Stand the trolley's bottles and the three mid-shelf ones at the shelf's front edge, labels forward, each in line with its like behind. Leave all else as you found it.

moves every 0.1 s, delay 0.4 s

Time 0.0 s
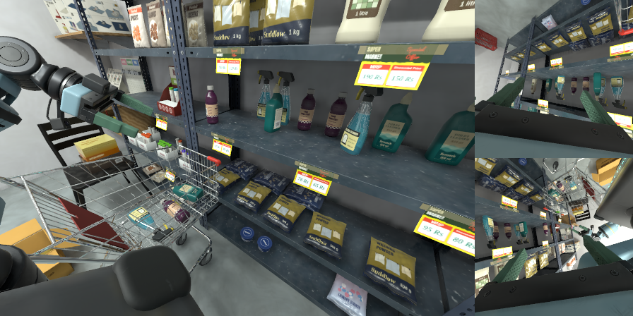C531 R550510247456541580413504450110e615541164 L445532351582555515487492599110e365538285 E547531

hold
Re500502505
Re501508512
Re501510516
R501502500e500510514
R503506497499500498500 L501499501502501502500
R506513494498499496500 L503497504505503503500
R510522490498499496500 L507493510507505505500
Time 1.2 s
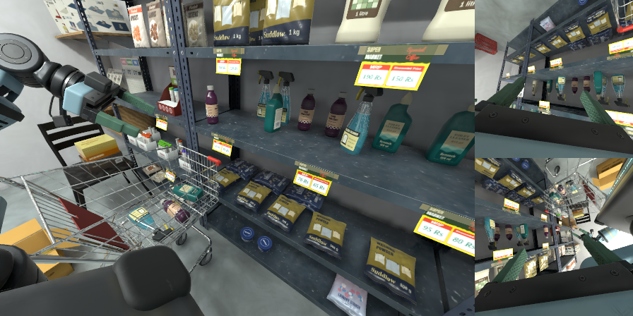C531 R552514245457544579414507450110e615546168 L446531353581557515490487599110e366538287 E547531

R519544480497495496500 L524481529512508509500e537505556
R518544481497494496500e479526461 L523483527513508510500e545513557
R519546482496493495500e478526469 L523487524513508510500e551518554
R519548482495492494500e479524476 L521493519513507509500e549516544
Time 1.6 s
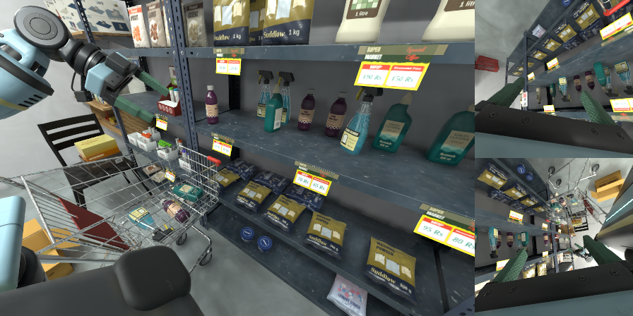C531 R560531237456549576417510446110e612558152 L454524363575564517504470595110e373534302 E547531

R517550482494492493500e480521480 L520497515514507509500e541510531
R515551483493493491500 L518502509514507510500e529504519
R515552484493495490500 L518507504514508511500e518502511
R515552485493498490500 L516512500513508510500
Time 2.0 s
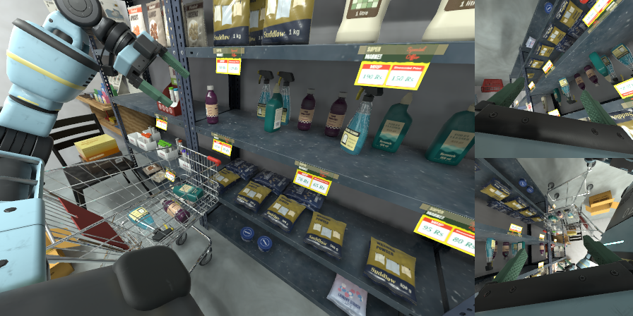C531 R568550229453555569423513438110e603570135 L464517374568571520521456587110e391538326 E547531

R515552485493501490500 L515516497513508510500
R515552485494504490500 L514519494513508510500
R515551485496505490500 L515519493513509509500
R516550484496505490500 L515519493513509509500
